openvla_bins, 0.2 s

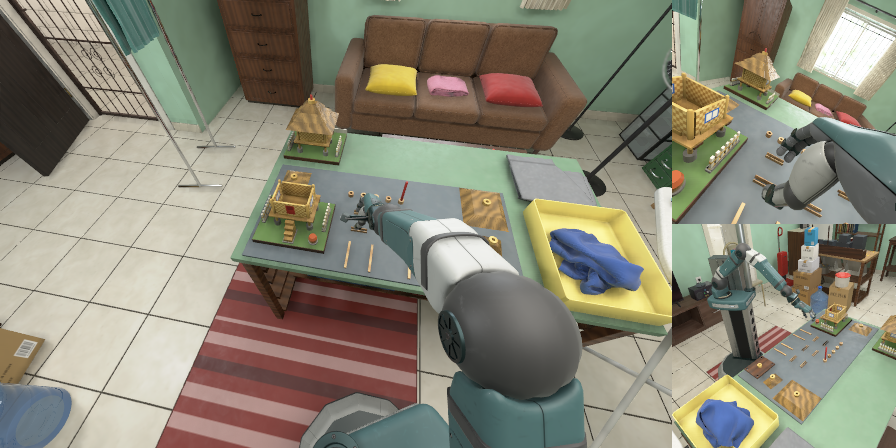R 71 -19 797, -28 42 86, 25 -84 49, 44, tips 15 18 124, 24 76 125, 6 77 125. Base. Head 72 54. Camera 803, 0 -58 -81

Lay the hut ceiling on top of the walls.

163 141 127 126 137 129 121 128 128 128 128 128 128 128 128 128 128 128 128 128 128
